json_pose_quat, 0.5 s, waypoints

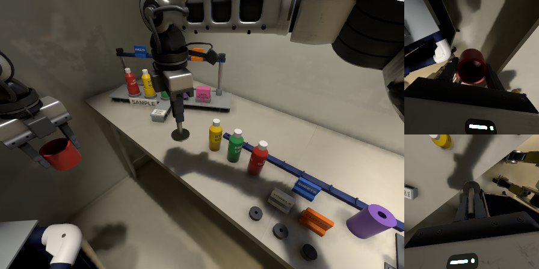R 458 60 251, 0 0 -100, -90 -43 0, 13. L 382 340 194, 0 0 -100, 87 -50 0, 59. Base. Head 0 42. Camera 124 0 485, 74 0 -67, 0 -100 0
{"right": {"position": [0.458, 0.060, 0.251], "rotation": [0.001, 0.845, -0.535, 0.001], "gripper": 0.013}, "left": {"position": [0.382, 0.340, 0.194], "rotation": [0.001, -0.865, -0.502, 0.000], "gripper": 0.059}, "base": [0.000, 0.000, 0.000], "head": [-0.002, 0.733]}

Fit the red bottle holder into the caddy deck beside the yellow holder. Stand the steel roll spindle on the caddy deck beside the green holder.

{"right": {"position": [0.457, 0.061, 0.252], "gripper": 0.001}, "left": {"position": [0.381, 0.341, 0.195], "gripper": 0.049}, "base": [0.000, 0.000, 0.305]}
